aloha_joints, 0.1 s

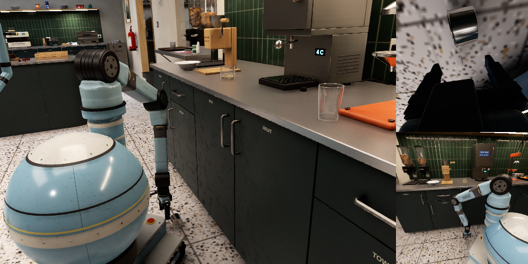R joints -3 114 -9 88 -24 -25 72, 481 -50 111, 1 4 -100, -68 -74 -4, 94. Camera -812 -873 1133, 86 39 -33, 40 -92 -4
[-0.053, 1.995, -0.157, 1.529, -0.427, -0.443, 1.253, 1.00]

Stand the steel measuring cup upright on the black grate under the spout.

[-0.005, 2.021, -0.170, 1.462, -0.483, -0.401, 1.240, 1.00]
